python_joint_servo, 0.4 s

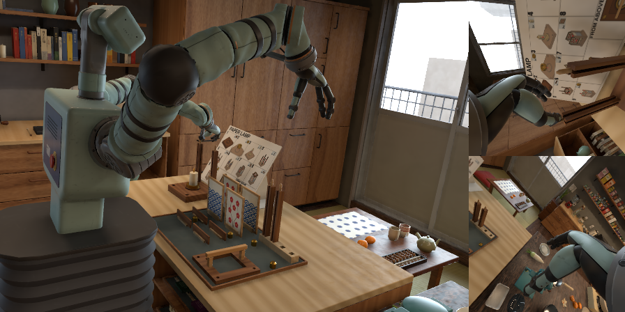R joints 36 128 -8 104 145 -83 42, 380 -407 525, 0 0 -100, 100 0 0, 81, tips 13 -10 103, 18 89 104, 3 89 105. L joints 84 69 -92 81 61 -73 57, 620 459 243, 3 70 -72, -100 3 -1, 36, tips 12 -15 105, 18 -64 105, 4 -63 105. Torso joints 304. Base. Camera -240 -1074 664, 53 81 -27, 85 -53 8
right.servo_j([0.634, 2.237, -0.138, 1.814, 2.532, -1.450, 0.729])
right.gripper.move(0.081)
right.move_thumb(0.013, -0.010, 0.103)
right.move_index(0.018, 0.089, 0.104)
right.move_middle(0.003, 0.089, 0.105)
left.servo_j([1.464, 1.200, -1.601, 1.422, 1.061, -1.277, 0.993])
left.gripper.move(0.036)
left.move_thumb(0.012, -0.015, 0.105)
left.move_index(0.018, -0.064, 0.105)
left.move_middle(0.004, -0.063, 0.105)
torso.move(0.304)
base.move(0.000, 0.000, 0.000)

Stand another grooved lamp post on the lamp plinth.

right.servo_j([0.636, 2.235, -0.143, 1.819, 2.527, -1.445, 0.730])
left.servo_j([1.545, 1.064, -1.534, 1.474, 1.248, -1.497, 1.149])
torso.move(0.305)
